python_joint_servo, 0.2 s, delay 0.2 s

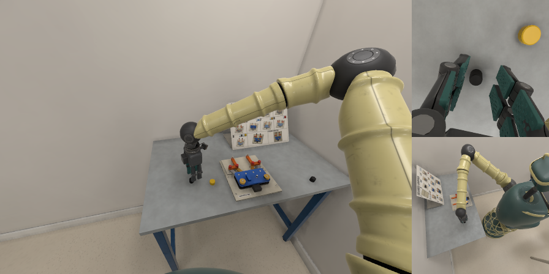R joints 122 17 60 116 112 61 145, 582 76 58, 0 0 -100, -87 -50 0, 40. Torso joints 559. Base. Camera 138 3 576, 82 3 -57, 4 -100 0
arm.servo_j([2.132, 0.299, 1.041, 2.023, 1.956, 1.066, 2.523])
arm.gripper.move(0.040)
torso.move(0.559)
base.move(0.000, 0.000, 0.000)

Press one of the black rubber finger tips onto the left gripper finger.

arm.servo_j([2.122, 0.271, 1.046, 2.018, 1.950, 1.052, 2.547])
